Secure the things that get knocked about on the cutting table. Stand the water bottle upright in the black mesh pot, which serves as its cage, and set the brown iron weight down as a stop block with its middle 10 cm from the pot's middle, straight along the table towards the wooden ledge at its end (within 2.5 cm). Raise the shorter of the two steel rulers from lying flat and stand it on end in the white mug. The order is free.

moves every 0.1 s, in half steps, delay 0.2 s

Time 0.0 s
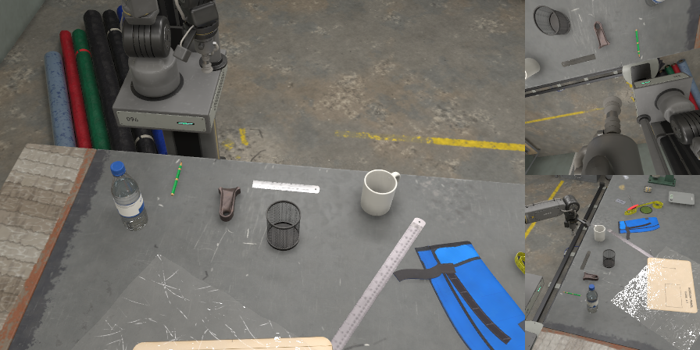C550 R466680480500600500401500511040e418638552

hold
B500505500
B500518500
B500534500
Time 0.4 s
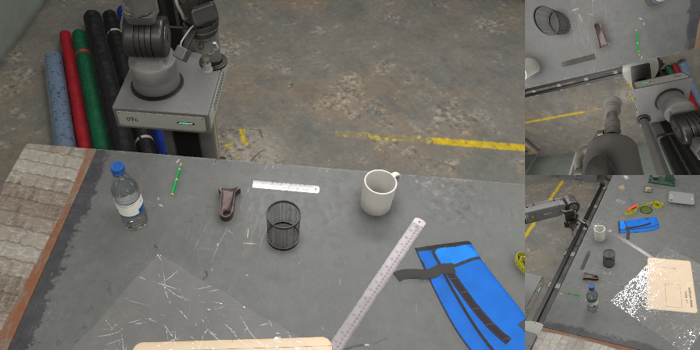C550 R466680480500600500401500511040e418638552

B500545500
B500549500
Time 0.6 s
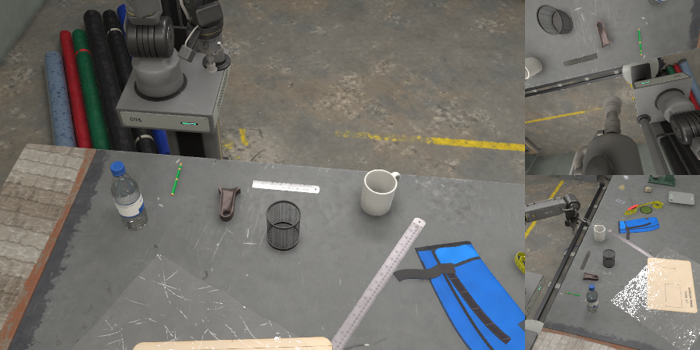C550 R473680479500600500401500511040e425638551

B500545500
B500533500
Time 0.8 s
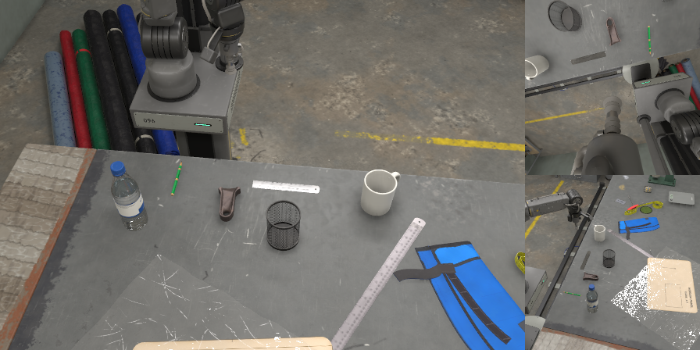C550 R485680477500600500401500511040e436638550

B500516500
hold
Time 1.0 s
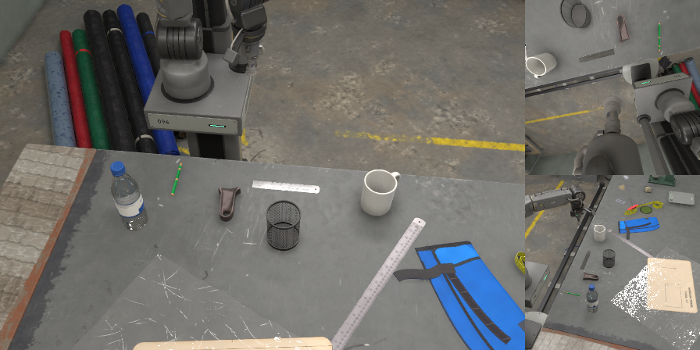C550 R493680476500600500401500511040e444638549

hold
hold
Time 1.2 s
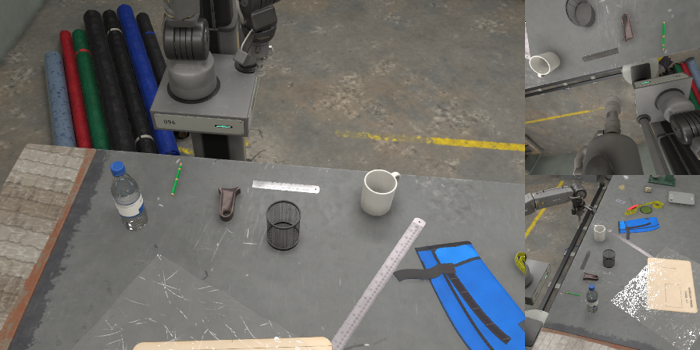C550 R494680476500600500401500511040e445638549

hold
hold
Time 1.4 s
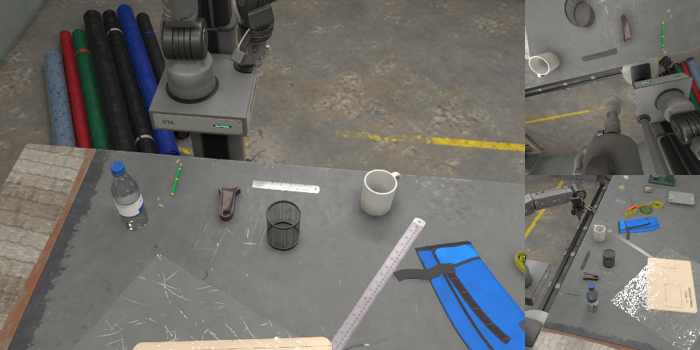C550 R493680476500600500401500511040e445638549

R479506492
R455514485
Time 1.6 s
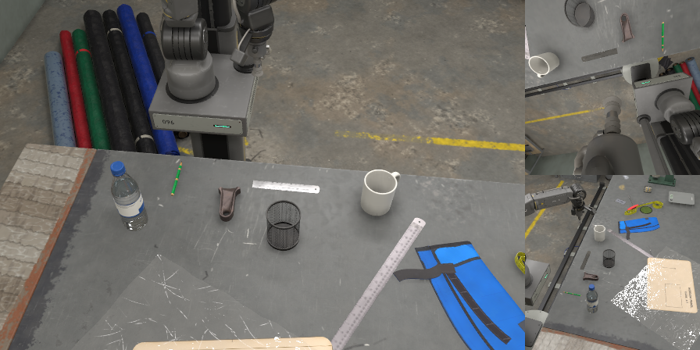C550 R493680476500600500401500511040e445638549

R431522476
R414526469
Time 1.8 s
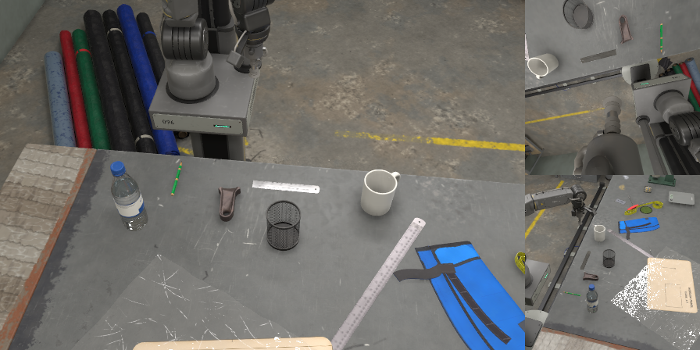C550 R489682475500600500401500511040e444638550

R405530466
R400530465
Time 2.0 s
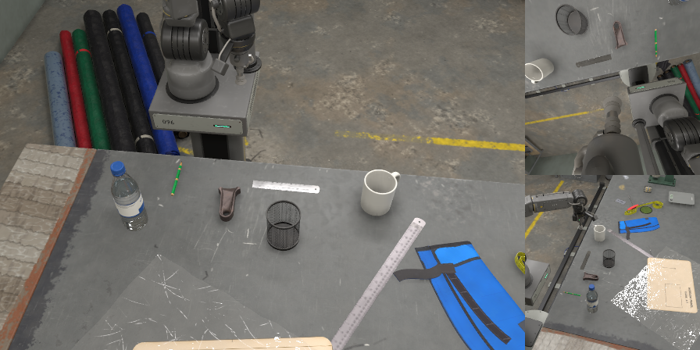C550 R479685471500600500401500511040e443638551

R400530465
R400532465
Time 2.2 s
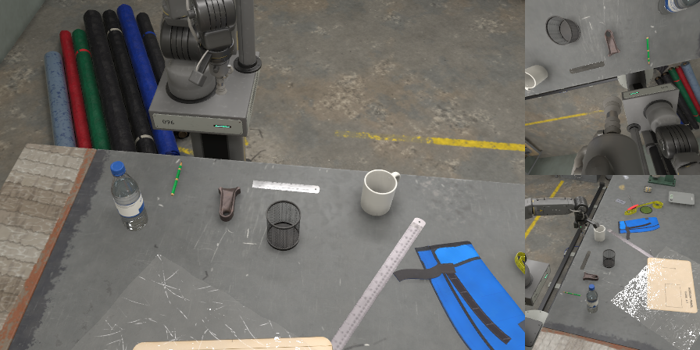C550 R468688467500600500401500511040e442638550

R400532465
R400530465
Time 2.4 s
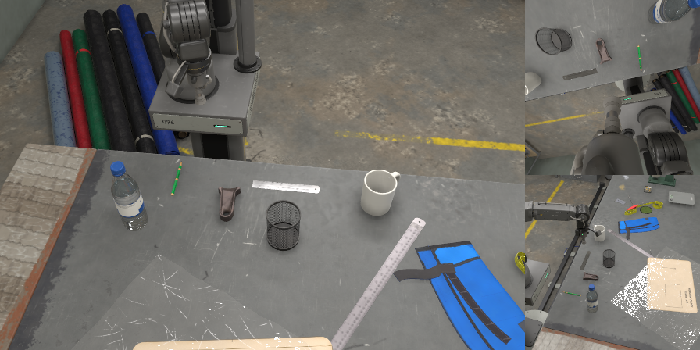C550 R457692463500600500401500511040e440638549

R400530465
R400532465
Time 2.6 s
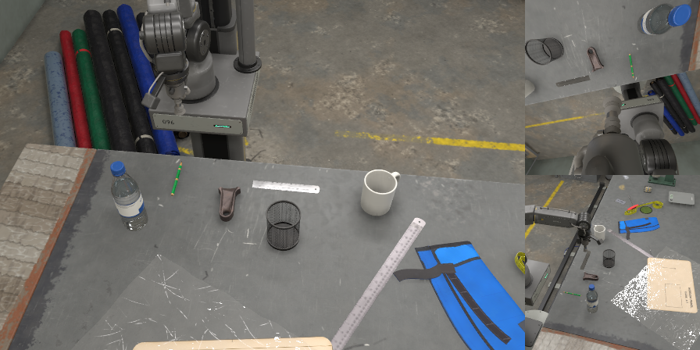C550 R446695459500600500401500511040e438638545

R403536466
R407540467
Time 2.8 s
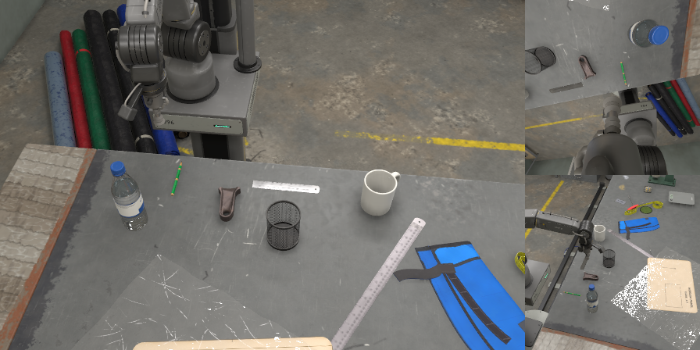C550 R435699455500600500401500511040e435640541

R417544470
R431546476
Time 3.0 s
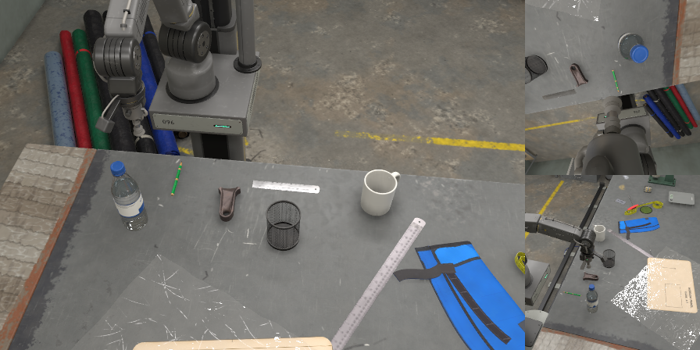C550 R424703451500600500401500511040e432641537

R457540484
R480532492
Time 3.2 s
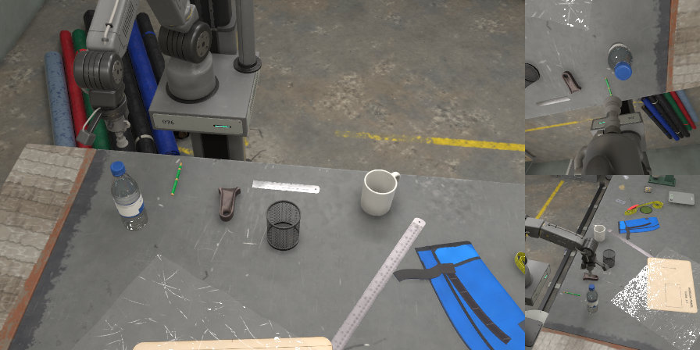C550 R416708448500600500401500511040e429643533

R493518498
hold
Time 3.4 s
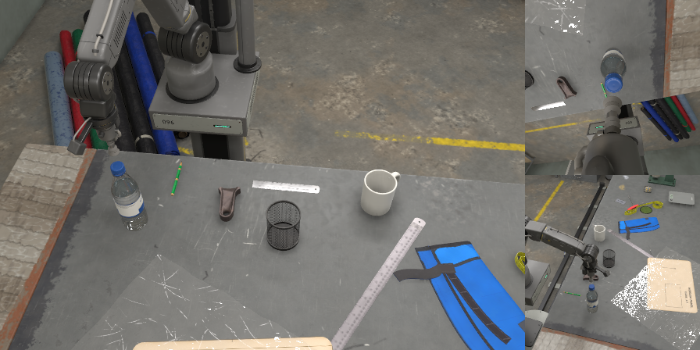C550 R414712447500600500401500511040e428644531

hold
hold
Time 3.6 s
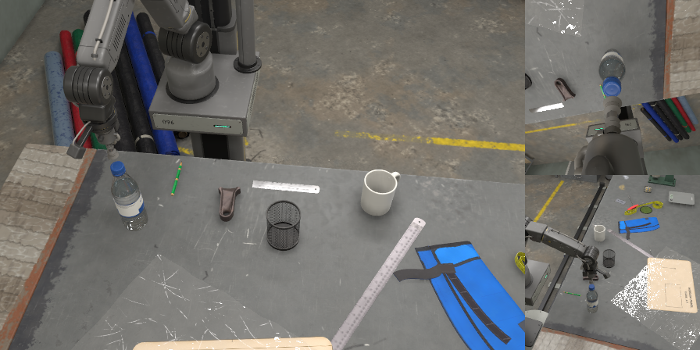C550 R414713447500600500401500511040e427644531

R501516497
R501530497
R501534497
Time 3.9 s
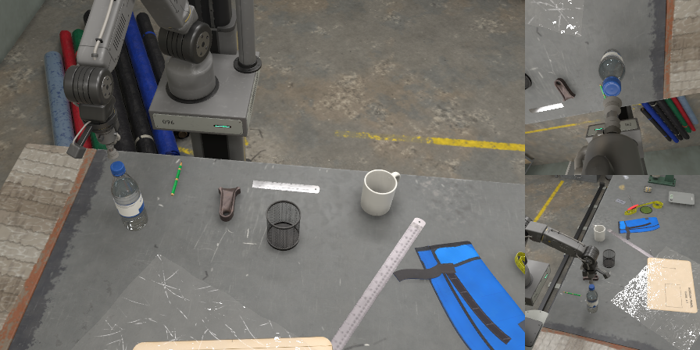C550 R414713447500600500401500511040e427644531

R500530500500500500460
R500522500
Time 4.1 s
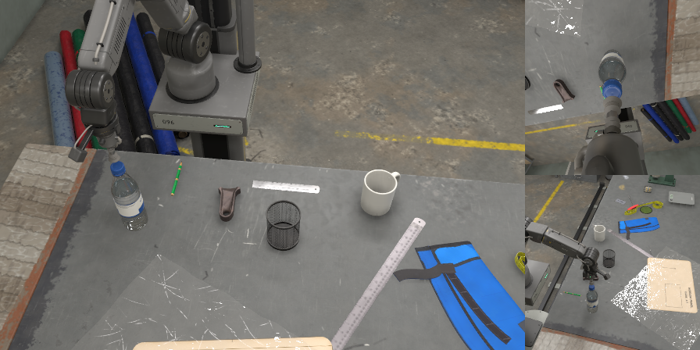C550 R414717446500600500401500511040e427645530

R500516500
R500510500
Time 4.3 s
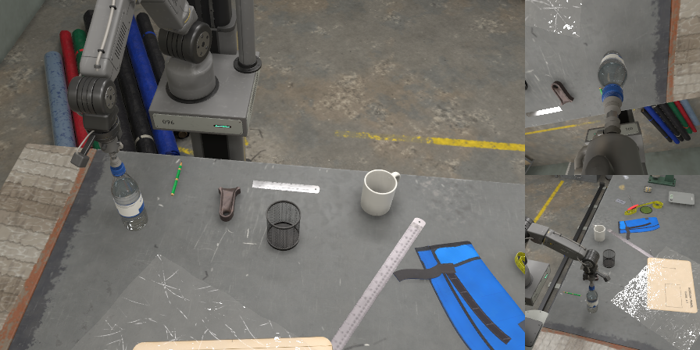C550 R414720446500600500401500511040e427645529

hold
hold
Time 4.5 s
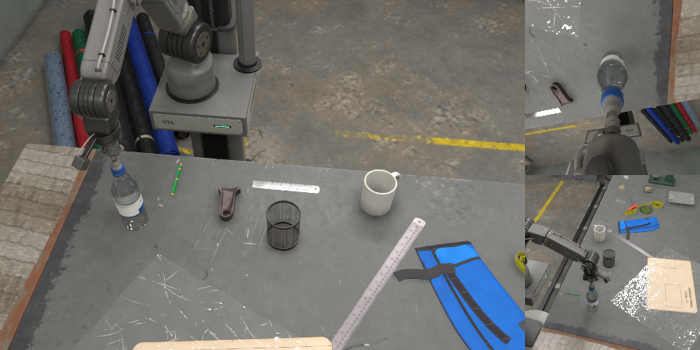C550 R414721446500600500401500511000e427645529

R504478499
R512454498
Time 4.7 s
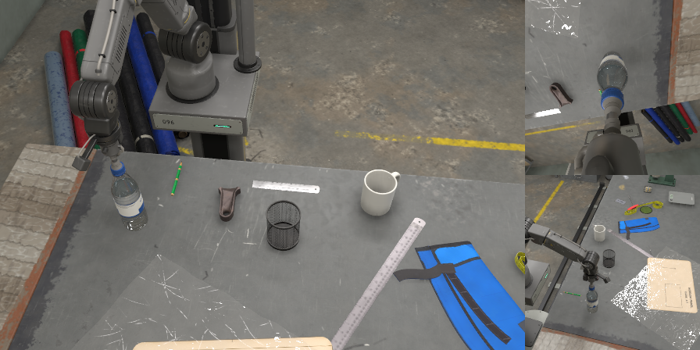C550 R414721446500600500401500511000e427645529

R533432498
R557420494
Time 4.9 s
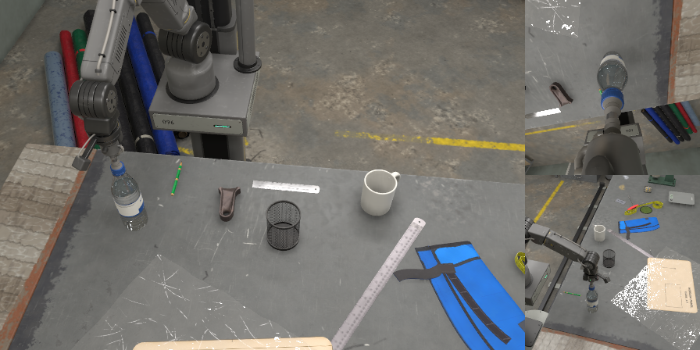C550 R414719446500600500401500511000e427645530

R579430489
R594448486
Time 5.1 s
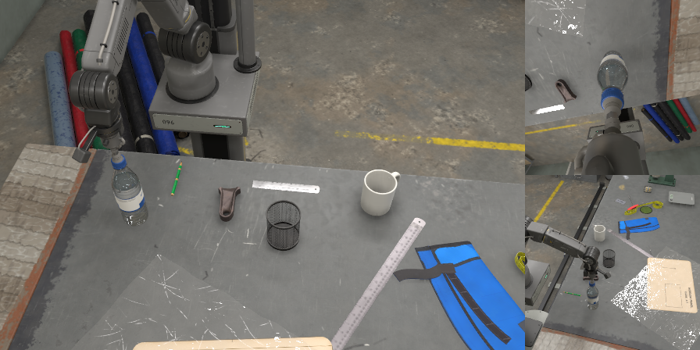C550 R419711446500600500401500511000e430644531

R604466485
R607478486
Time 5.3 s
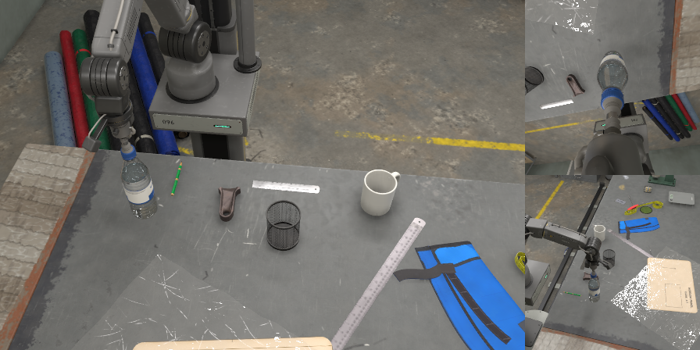C550 R428704445500600500401500511000e432643531

R607482486
R609482486
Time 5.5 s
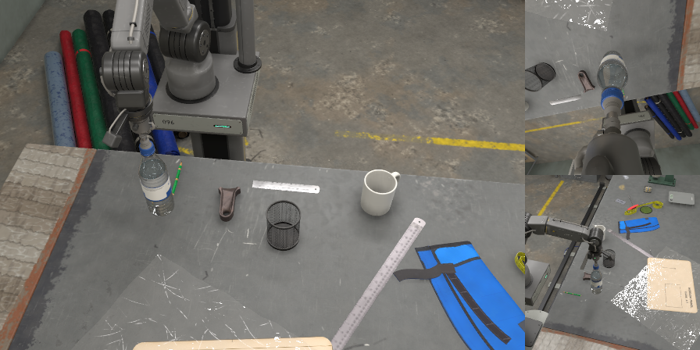C550 R440701443500600500401500511000e435644529

R609482486e520514470
R609482486
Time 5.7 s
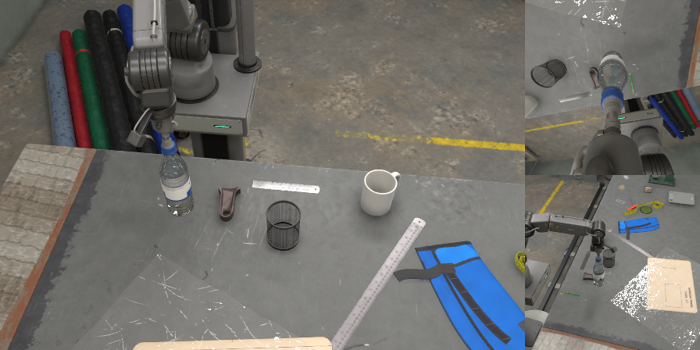C550 R452699442500600500401500511000e438645527

R607484486
R610484488
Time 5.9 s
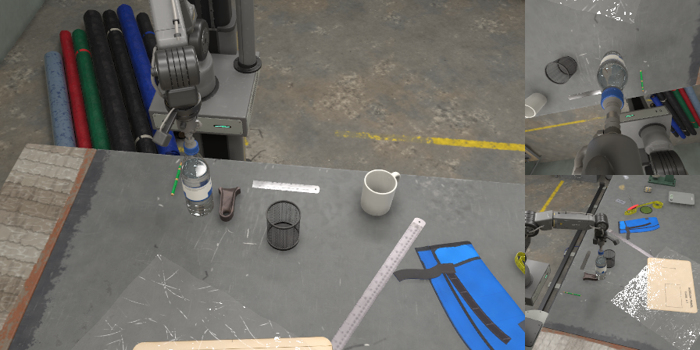C550 R465697440500600500401500511000e441647523

R609484486
R606484485
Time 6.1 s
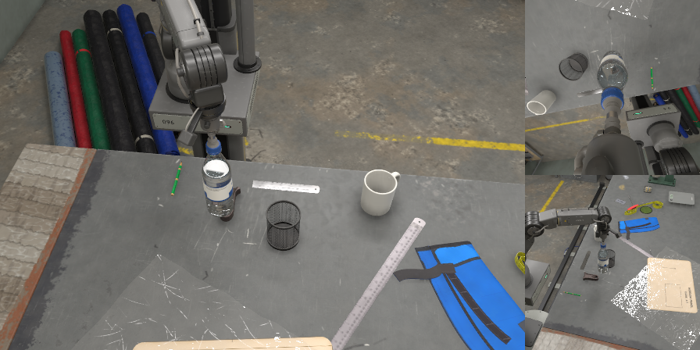C550 R477695439500600500401500511000e445650519

R597486488
R585488489
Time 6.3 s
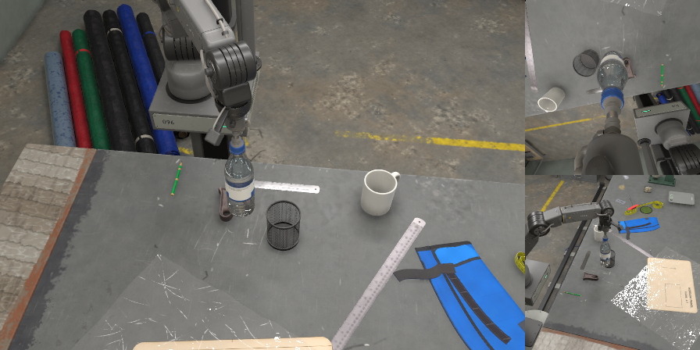C550 R489694437500600500401500511000e451654513

R563490492
R541492495
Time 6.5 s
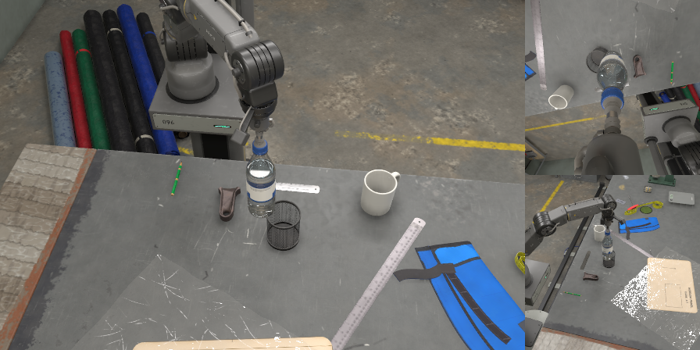C550 R500692436500600500401500511000e457659509

R518494498
hold
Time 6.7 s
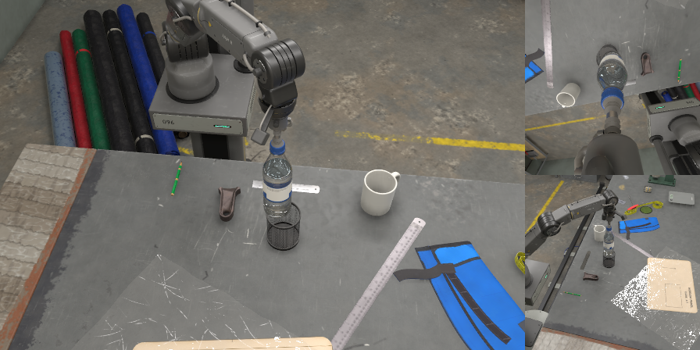C550 R506692435500600500401500511000e461662507

hold
hold
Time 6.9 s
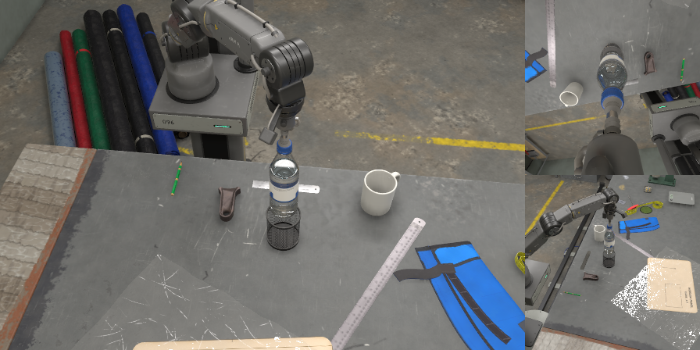C550 R507691435500600500401500511000e462662507

hold
hold
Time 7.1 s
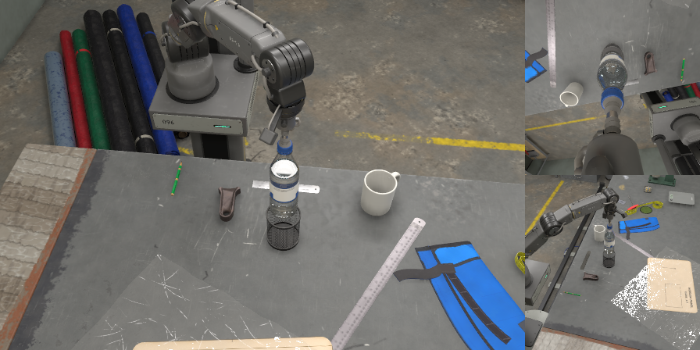C550 R507691435500600500401500511000e462662507

R500520500
R502544499
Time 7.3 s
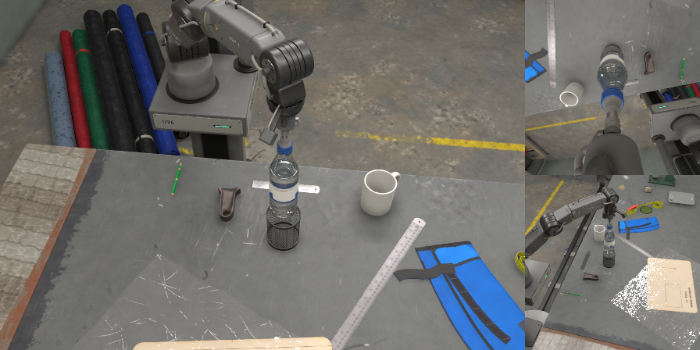C550 R507691435500600500401500511000e462662507

R501564502
R501574502
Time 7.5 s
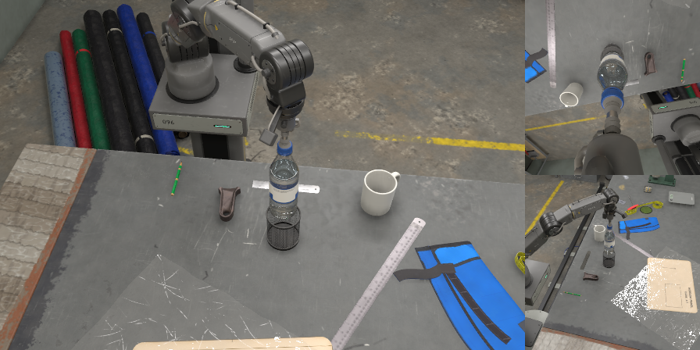C550 R507695435500600500401500511000e461662507

R498570501
R500564500
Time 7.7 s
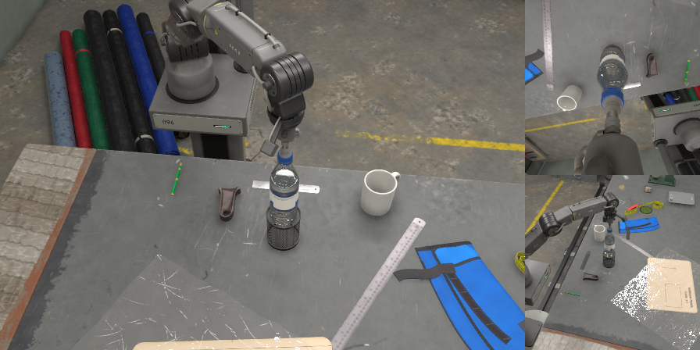C550 R508703435500600500401500511000e459661508

R501552502
R501540502
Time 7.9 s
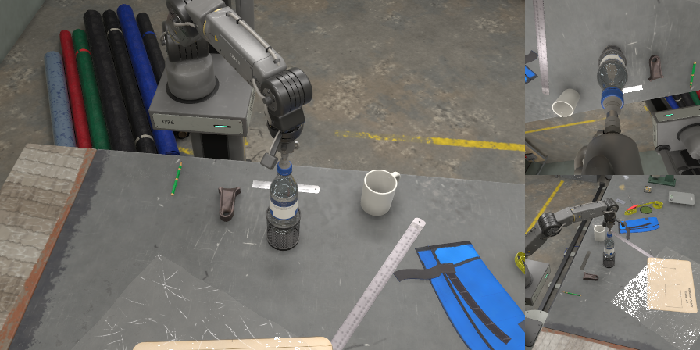C550 R507711435500600500401500511000e459661507

R500528500
R500520500500500500530
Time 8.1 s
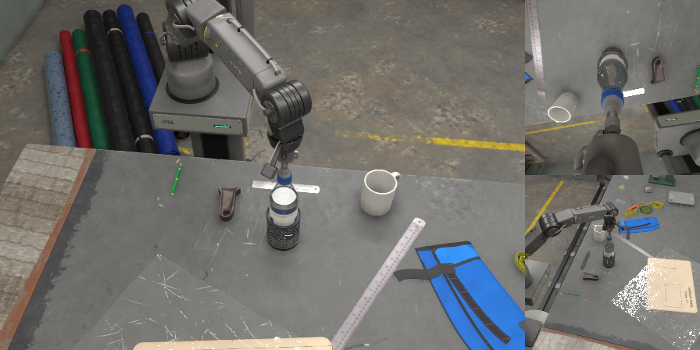C550 R508717435500600500401500511000e458661507

R499508503
R499504503
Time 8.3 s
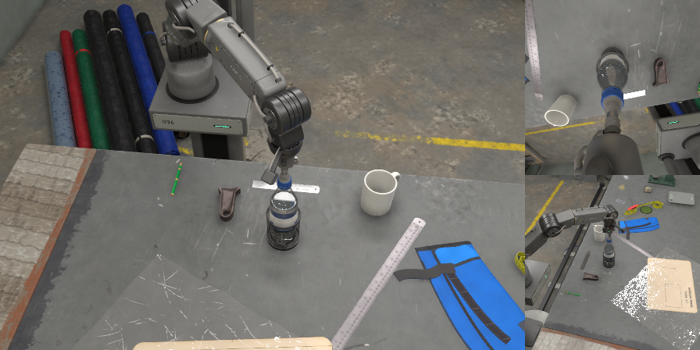C550 R508720435500600500401500511000e458661507

hold
hold
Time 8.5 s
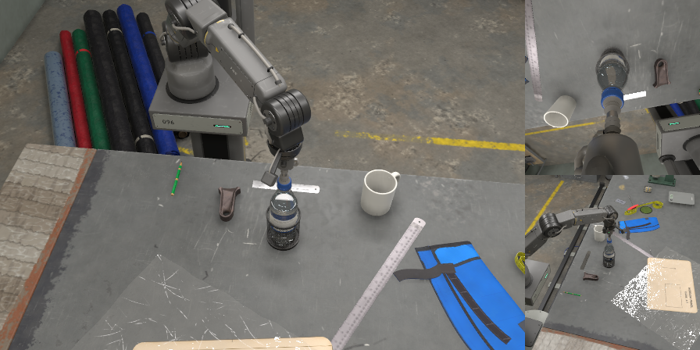C550 R507720435500600500401500511000e458661507

hold
hold
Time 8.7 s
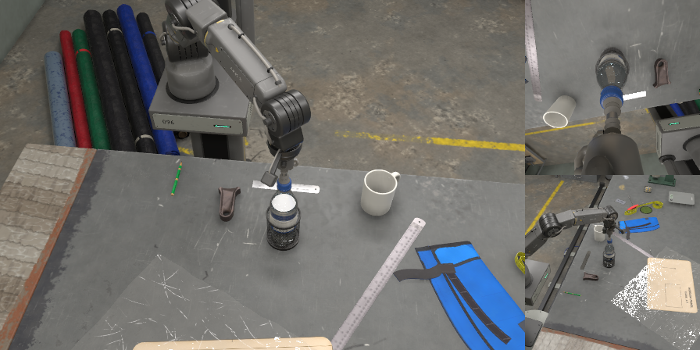C550 R507720435500600500401500511040e458661507

hold
R492484507
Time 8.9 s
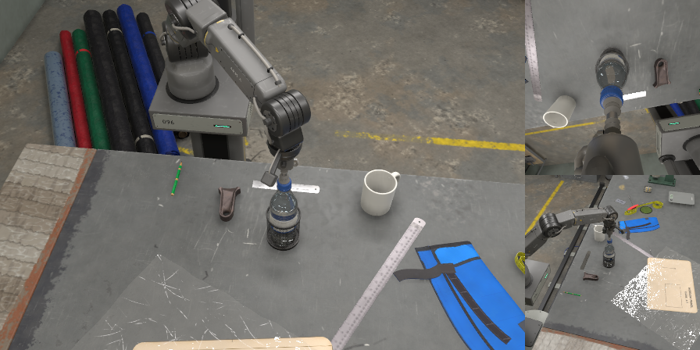C550 R507720435500600500401500511040e458661507

R478476516
R456502533e463466529
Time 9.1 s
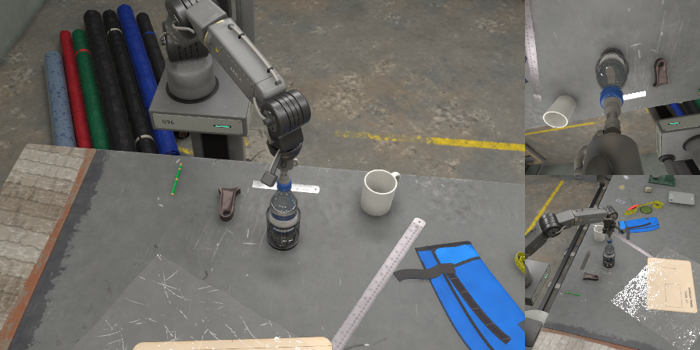C550 R507720435500600500401500511040e458660508

R441538546
R434562549
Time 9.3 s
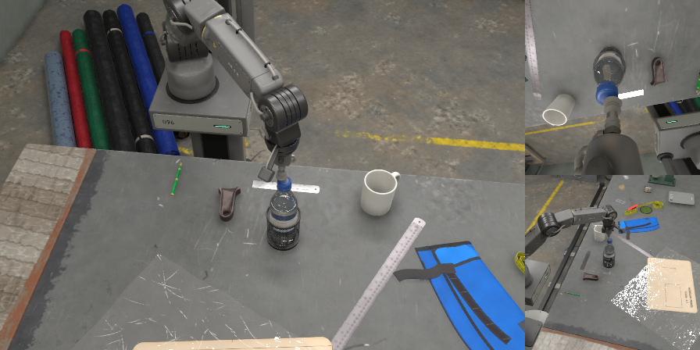C550 R504718438500600500401500511040e454657511

R436572548
R438576547
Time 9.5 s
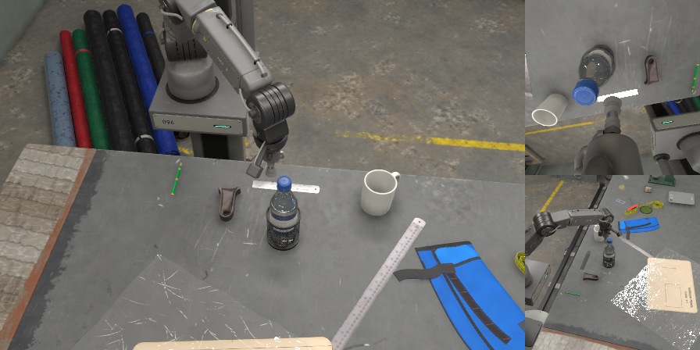C550 R497723443500600500401500511040e449652515

R438578547
R441580544
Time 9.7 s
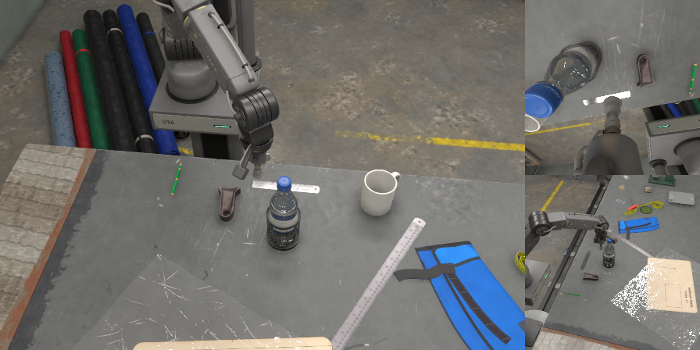C550 R489732448500600500401500511040e446650519

R444582541
R453578536
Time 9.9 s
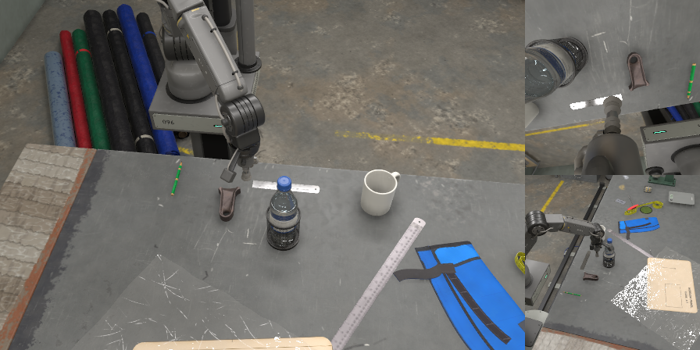C550 R483741453500600500401500511040e444649520

R463570529
R476556518
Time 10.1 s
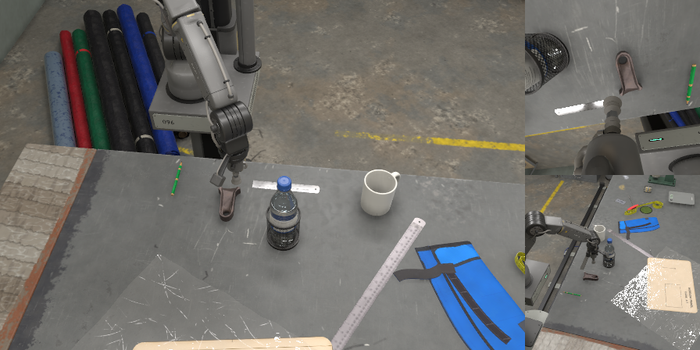C550 R476750458500600500401500511040e443649520

R488540508
R497520503
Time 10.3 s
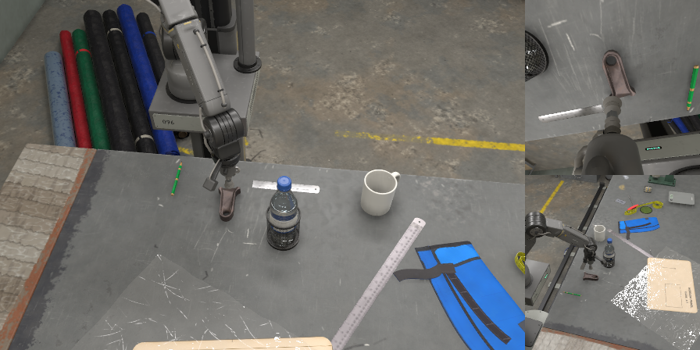C550 R473757461500600500401500511040e442650518

hold
hold
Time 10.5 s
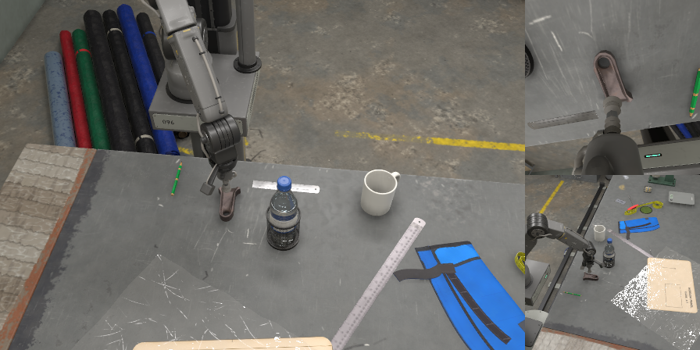C550 R472761461500600500401500511040e442651517

R499514498
R501530497
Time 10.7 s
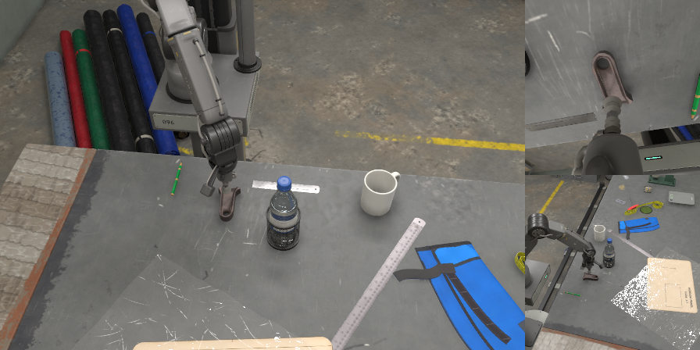C550 R472761461500600500401500511040e442651517

R501534497
R500530500500500500460
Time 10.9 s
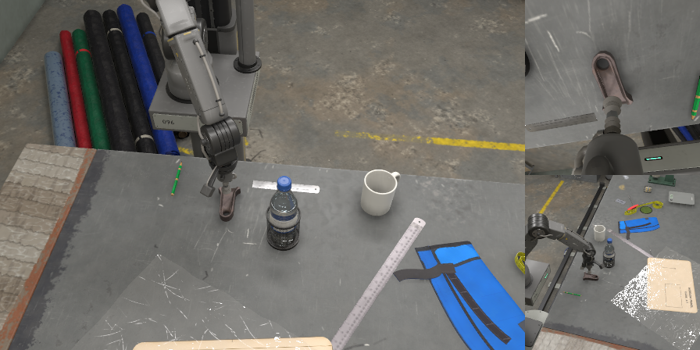C550 R472764461500600500401500511040e443652515

R500522500
R500516500
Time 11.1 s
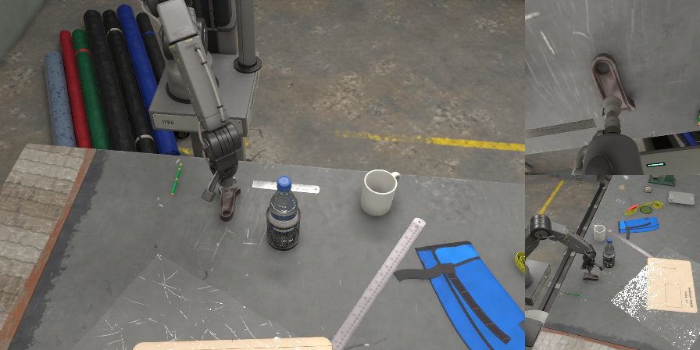C550 R472767461500600500401500511040e443654513

R500508500
hold
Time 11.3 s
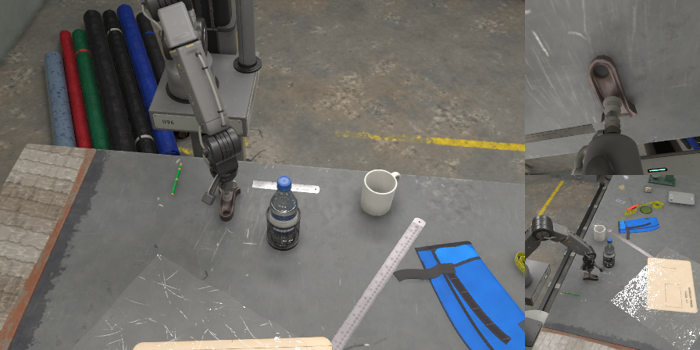C550 R472770461500600500401500511040e444655511

hold
hold
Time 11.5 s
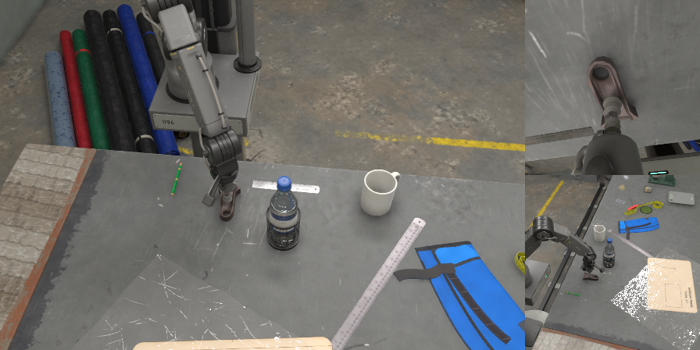C550 R472770461500600500401500511000e444655511

hold
R501480497
R505458490
